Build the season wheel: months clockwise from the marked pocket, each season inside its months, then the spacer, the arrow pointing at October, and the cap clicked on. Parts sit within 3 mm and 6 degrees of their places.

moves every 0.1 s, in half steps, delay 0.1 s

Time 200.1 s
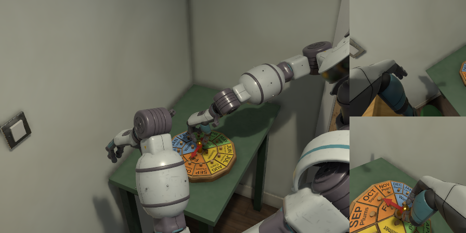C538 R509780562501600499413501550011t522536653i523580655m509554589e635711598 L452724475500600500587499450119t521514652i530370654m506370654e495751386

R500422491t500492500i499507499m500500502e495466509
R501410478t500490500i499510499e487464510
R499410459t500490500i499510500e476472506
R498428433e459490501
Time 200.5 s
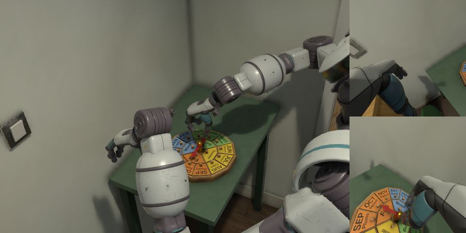C538 R509763558500600499413500550024t521527653i522589654m509554592e635705600 L452724475500600500587500450119t521514652i530370654m506370654e495751386

R497444416e446500496
R498472402e434516490
R496488399e427522484
R498498398500500500500e423526480
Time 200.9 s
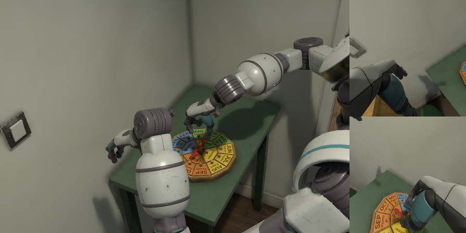C538 R509753543500600499413500550031t521523653i522593655m509554593e624705599 L452724475500600500587499450119t521514652i530370654m506370654e495751386

R499502404e426528476
R498502426
R498502451
R499510474
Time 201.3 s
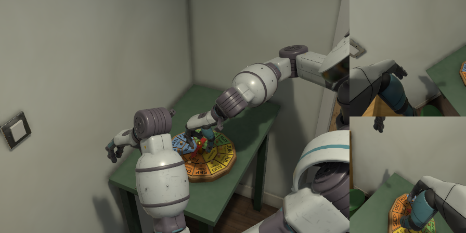C538 R508753522500600500413500550031t521522653i522593655m509554593e610710595 L452724475500600500587500450119t521514652i530370654m506370654e495751386

R500512489
hold
hold
hold
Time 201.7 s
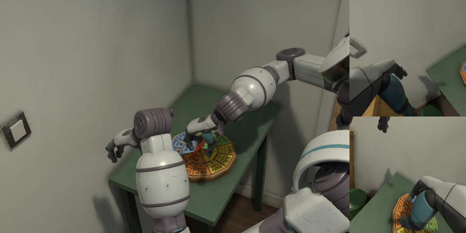C538 R508755520500600499413500550031t521522653i522593655m509554593e607712593 L452724475500600500587500450119t521514652i530370654m506370654e495751386

hold
hold
hold
hold
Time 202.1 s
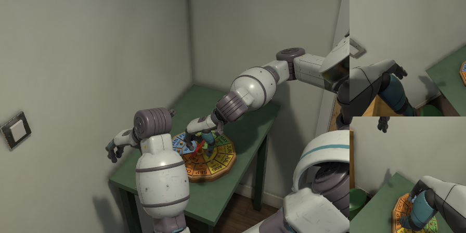C538 R508755520500600499413501550031t521522653i522593655m509554593e607712593 L452724475500600500587500450119t521514652i530370654m506370654e495751386

hold
hold
hold
hold
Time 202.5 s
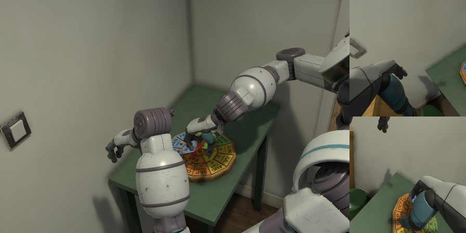C538 R508755520500600499413501550031t521522653i522593655m509554593e607712593 L452724475500600500587500450119t521514652i530370654m506370654e495751386

done
